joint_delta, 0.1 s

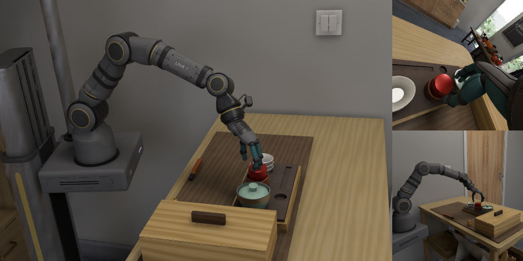R joints 12 31 -12 81 -23 39 53, 564 -244 125, 4 1 -100, 51 -86 1, 49, tips 13 8 105, 17 70 106, 4 69 105. Torso joints 516. Base. Camera 576 -1406 767, -12 90 -42, 99 9 -8

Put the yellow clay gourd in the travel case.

R475408439645471455615487t500508499i500495499m500497499 B500500500
